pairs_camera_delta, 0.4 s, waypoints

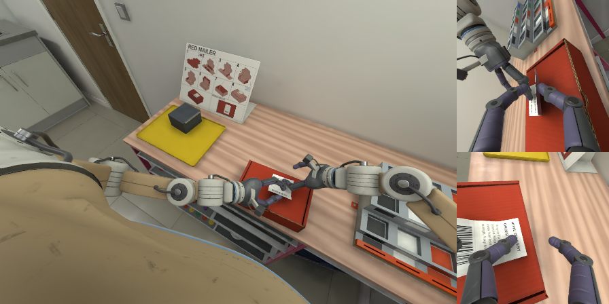R 226 80 625, -40 6 92, 66 -67 33, 54, tips 0 -35 146, 0 35 147. L 164 129 553, 90 10 43, -26 91 33, 14, tips 0 15 146, 0 -15 147. Base. Head 31 53. Camera 1521, 0 -61 -80

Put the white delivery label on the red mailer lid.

R: position x=+1 y=-3 z=-2 rotation rx=+0.4 ry=+1.1 rz=-0.6 grip=+3 thumb thumb_x=+0 thumb_y=-3 thumb_z=+1 index index_x=+0 index_y=+0 index_z=+0 | L: position x=+0 y=+3 z=+3 rotation rx=-2.6 ry=-1.2 rz=+0.9 thumb thumb_x=+0 thumb_y=+0 thumb_z=+0 index index_x=+0 index_y=+0 index_z=+0 | base forward=+0 left=+0 turn_left=+0.0
